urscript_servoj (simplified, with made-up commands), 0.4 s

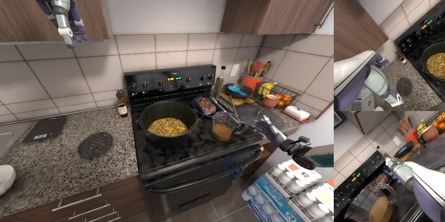R joints 55 80 -124 60 79 69 110, 409 -613 1027, 71 69 -10, 70 -71 5, 0, tips 64 96 80, 24 89 110, 5 93 116, -13 87 111, -33 77 96. L joints 102 26 -54 95 67 -114 56, 517 83 1445, 0 0 -100, -100 0 0, 93, tips 15 10 122, 21 -103 119, 4 -105 123, -13 -106 119, -28 -102 98. Torso joints 551. Camera 115 -27 1475, 76 -25 -60, -31 -95 0
right: servoj([0.9619, 1.3945, -2.1646, 1.0493, 1.3779, 1.2082, 1.9205])
right: rq_move(255)
right: set_thumb([0.064, 0.096, 0.080])
right: set_index([0.024, 0.089, 0.110])
right: set_middle([0.005, 0.093, 0.116])
right: set_ring([-0.013, 0.087, 0.111])
right: set_little([-0.033, 0.077, 0.096])
left: servoj([1.7813, 0.4569, -0.9359, 1.6522, 1.1704, -1.9956, 0.9806])
left: rq_move(0)
left: set_thumb([0.015, 0.010, 0.122])
left: set_index([0.021, -0.103, 0.119])
left: set_middle([0.004, -0.105, 0.123])
left: set_ring([-0.013, -0.106, 0.119])
left: set_little([-0.028, -0.102, 0.098])
set_torso([0.551])

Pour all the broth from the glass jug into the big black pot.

right: servoj([0.8198, 1.2596, -2.1610, 0.8505, 1.5020, 1.3410, 2.0752])
right: set_thumb([0.064, 0.096, 0.079])
right: set_index([0.023, 0.089, 0.109])
right: set_ring([-0.014, 0.088, 0.111])
right: set_little([-0.033, 0.076, 0.096])
